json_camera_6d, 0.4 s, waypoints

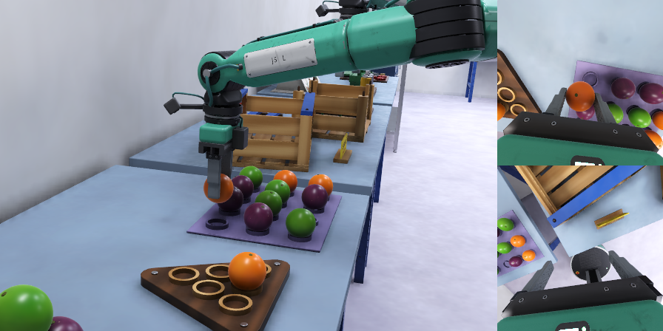R 251 -241 1475, -4 96 27, 49 -21 84, 110. L -53 39 1063, -5 96 27, 27 -24 93, 53. Camera 415, 4 -96 -27
{"right": {"position": [0.251, -0.241, 1.475], "rotation": [-0.870, -0.165, 0.464, 0.491, -0.212, 0.845], "gripper": 0.110}, "left": {"position": [-0.053, 0.039, 1.063], "rotation": [-0.962, -0.119, 0.246, 0.268, -0.242, 0.932], "gripper": 0.053}}

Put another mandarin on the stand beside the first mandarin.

{"right": {"position": [0.251, -0.241, 1.475], "rotation": [-0.870, -0.166, 0.464, 0.491, -0.212, 0.845], "gripper": 0.110}, "left": {"position": [-0.041, 0.070, 0.919], "rotation": [-0.964, -0.115, 0.239, 0.260, -0.247, 0.933], "gripper": 0.050}}
